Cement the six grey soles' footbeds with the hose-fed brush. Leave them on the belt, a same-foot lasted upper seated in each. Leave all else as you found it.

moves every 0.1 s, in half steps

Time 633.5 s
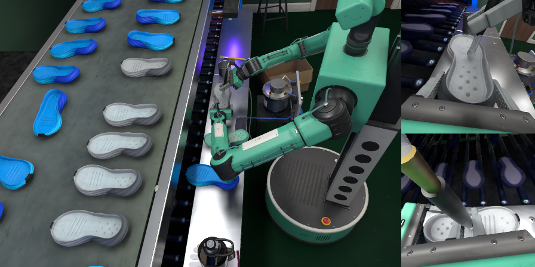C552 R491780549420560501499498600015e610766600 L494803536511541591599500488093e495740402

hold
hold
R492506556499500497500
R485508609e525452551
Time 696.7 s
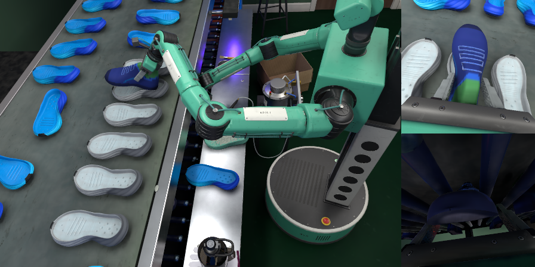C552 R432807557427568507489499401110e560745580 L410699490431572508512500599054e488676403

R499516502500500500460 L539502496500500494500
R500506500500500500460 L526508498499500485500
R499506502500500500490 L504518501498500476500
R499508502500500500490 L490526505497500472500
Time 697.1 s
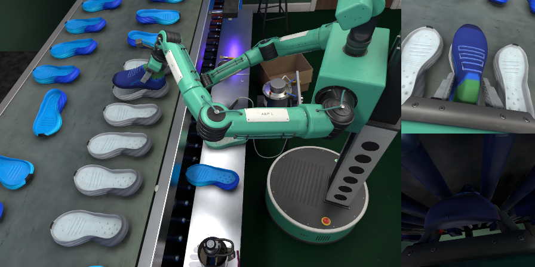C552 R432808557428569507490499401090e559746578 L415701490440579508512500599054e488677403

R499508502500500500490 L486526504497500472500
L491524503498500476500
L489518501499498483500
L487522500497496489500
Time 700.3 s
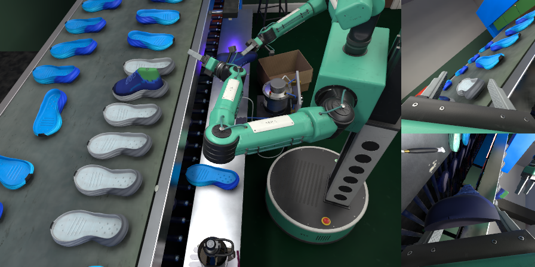C552 R519748572426513433524413457090e645708629 L471695510429490569537579549082e492680382

R511368485465472471500 L586582539475548549500
R511372485467474472500 L588582540477548551500e492540504
R508396488473480478500 L590576545479548550500e490532518
R504426493481486487500 L593568550482550549500
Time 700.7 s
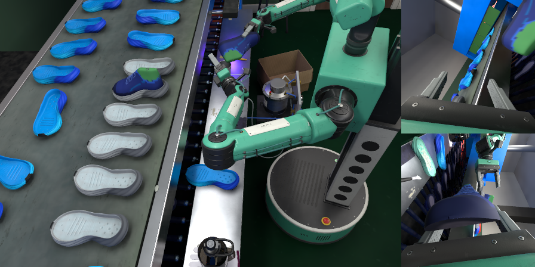C552 R522724568443511418510402480090e644700630 L489712519462484591518595524082e491688383

R503460497489492494500 L594556555487552546500
L588546557490554541500
L579532554493548534500e486520548
L565524545495540528500e488510549
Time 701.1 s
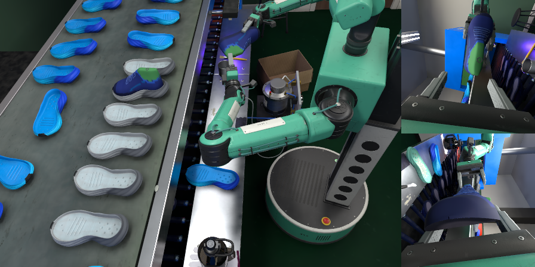C552 R522719568446509416507401484090e643699630 L508722531502486599497599514082e488695391

R501496498497502503500 L539510528498526518500e492502535
L514504509e497500516
hold
L501496496
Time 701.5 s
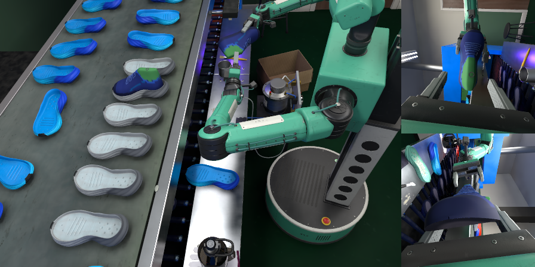C552 R522720568446508417508401485090e643700630 L513724534514488598490599514082e487695396

hold
hold
R501494496 L503496499
L503494497
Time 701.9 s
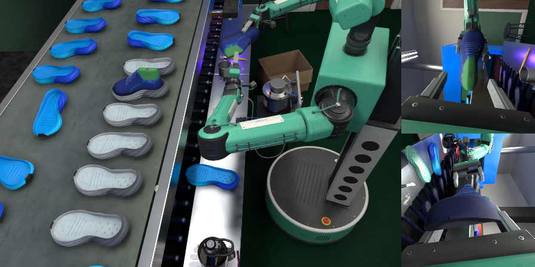C552 R522720568446508417508401485090e643700630 L513724534514488598490599514082e487695396

hold
R501494496
hold
hold
L507496530501500498500
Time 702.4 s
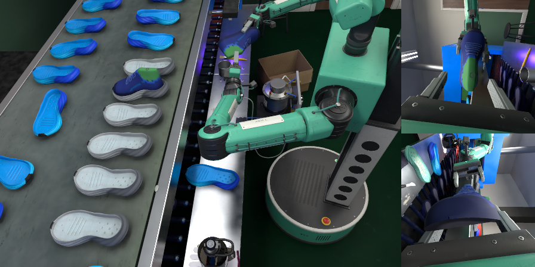C552 R522719568446508416508401485090e643700630 L513723534514488598490599514082e487695396

L513494561501500496500
L518492584501500496500e490512592
L515492587501500496500e493506590
L516490579503500497500e497506585
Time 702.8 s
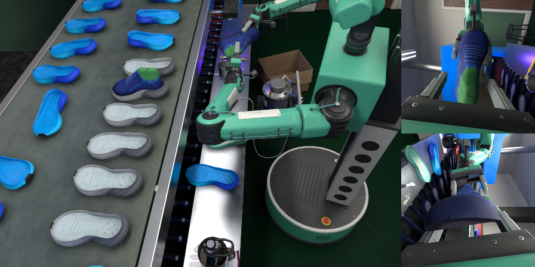C552 R522719568446508416508401485090e643700630 L516722553514486598493599515082e485696412

L512492565e502504575
L508494545
L506494527501500498460
L505494510500500500460
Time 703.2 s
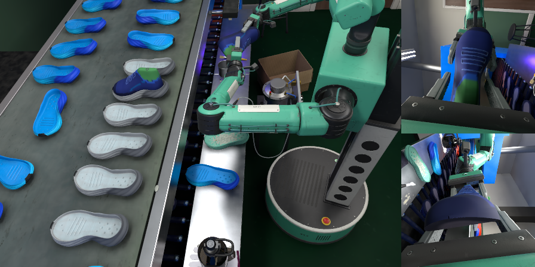C552 R522719569445508417508401485090e643700630 L517721562514485598495599516058e485697423

L503496503500500500460
L504496501500500500490
L504498501500500500490
L504496499500500500490
hold
L503496499
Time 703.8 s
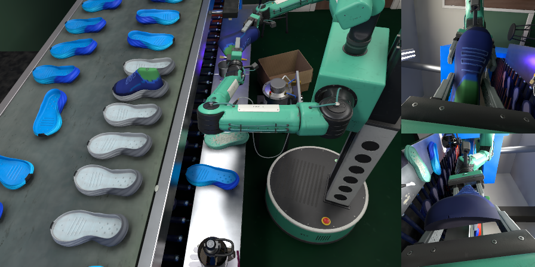C552 R522719569445508417508401485090e644700630 L517721562514486598494599515054e485697424

hold
hold
R501498492500498500520
hold
